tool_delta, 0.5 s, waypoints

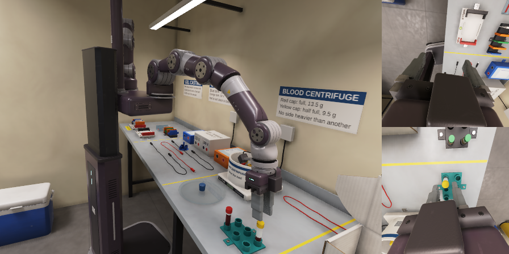R 218 352 506, 7 99 -9, -82 1 -57, 33. L -439 168 1504, 0 100 -1, 93 0 36, 94. Base. Camera 464, 1 23 97, 100 -5 0

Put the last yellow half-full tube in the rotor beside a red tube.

R493499539500499501500 L500500500500500500500 B500500500
